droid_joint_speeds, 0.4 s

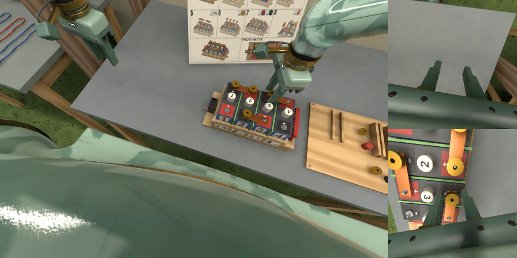R joints 122 20 -132 103 128 -65 157, 459 -115 110, 0 0 -100, 95 32 0, 34. L joints 91 80 -80 124 129 -115 74, 373 368 174, 0 0 -100, 13 99 0, 42. Torso joints 344. Base. Head 19 68. Camera 118 19 497, 36 12 -92, 32 -95 0

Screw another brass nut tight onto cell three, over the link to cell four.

[-0.10, 0.08, 0.14, 0.01, -0.08, -0.16, -0.63, 0.69, 0.00, 0.00, 0.00, 0.00, 0.00, 0.00, 0.00, 0.61, 0.000, 0.000, 0.000, 0.000, 0.00, 0.00]
